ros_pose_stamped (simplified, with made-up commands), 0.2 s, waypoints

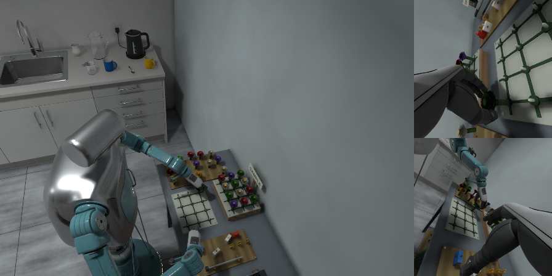R 412 -186 193, 5 25 -97, 19 95 26, 96, tips 15 -12 123, 21 106 124, 4 106 125. L 476 205 68, 31 29 -91, -75 66 -4, 40, tips 15 -17 125, 21 -73 125, 4 -71 126. Base. Camera 343 -749 1424, 11 70 -70, 99 -9 6
right_pose: {position: {x: 0.4125, y: -0.1856, z: 0.1927}, orientation: {x: 0.097, y: 0.987, z: 0.129, w: 0.013}}
right_gripper: {position: 0.0960}
right_thumb: {thumb_x: 0.0151, thumb_y: -0.0120, thumb_z: 0.1231}
right_index: {index_x: 0.0212, index_y: 0.1057, index_z: 0.1242}
right_middle: {middle_x: 0.0040, middle_y: 0.1063, middle_z: 0.1253}
left_pose: {position: {x: 0.4758, y: 0.2055, z: 0.0678}, orientation: {x: -0.409, y: 0.886, z: 0.070, w: 0.205}}
left_gripper: {position: 0.0403}
left_thumb: {thumb_x: 0.0150, thumb_y: -0.0168, thumb_z: 0.1246}
left_index: {index_x: 0.0208, index_y: -0.0728, index_z: 0.1255}
left_middle: {middle_x: 0.0041, middle_y: -0.0714, middle_z: 0.1255}
base: {forward: 0.0000, left: 0.0000, turn_left: 0.000}

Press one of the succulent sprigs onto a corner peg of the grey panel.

right_pose: {position: {x: 0.4127, y: -0.1857, z: 0.1926}, orientation: {x: 0.097, y: 0.987, z: 0.129, w: 0.013}}
right_thumb: {thumb_x: 0.0150, thumb_y: -0.0120, thumb_z: 0.1231}
right_index: {index_x: 0.0212, index_y: 0.1056, index_z: 0.1243}
left_pose: {position: {x: 0.4759, y: 0.2057, z: 0.0677}, orientation: {x: -0.409, y: 0.886, z: 0.071, w: 0.205}}
left_gripper: {position: 0.0373}
left_thumb: {thumb_x: 0.0151, thumb_y: -0.0181, thumb_z: 0.1245}
left_index: {index_x: 0.0216, index_y: -0.0746, index_z: 0.1253}
left_middle: {middle_x: 0.0041, middle_y: -0.0654, middle_z: 0.1255}
base: {forward: -0.0001, left: 0.0002, turn_left: 0.000}
